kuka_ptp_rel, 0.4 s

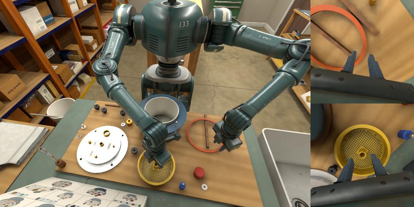R joints 81 0 -99 51 -92 77 -87, 550 13 80, 0 0 -100, 65 76 0, 44. L joints 97 51 -125 101 -89 63 -13, 430 280 66, -6 1 -100, 87 48 -5, 31. Torso joints 483. Base. Camera 774 51 676, -67 -12 -74, -16 99 -1

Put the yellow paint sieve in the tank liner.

R: PTP_REL {A1 -0.09, A2 -0.24, A3 0.01, A4 -0.54, A5 0.04, A6 -0.02, A7 -0.30}
L: PTP_REL {A1 -1.16, A2 -0.80, A3 -0.31, A4 -0.80, A5 -0.68, A6 -0.71, A7 0.90}
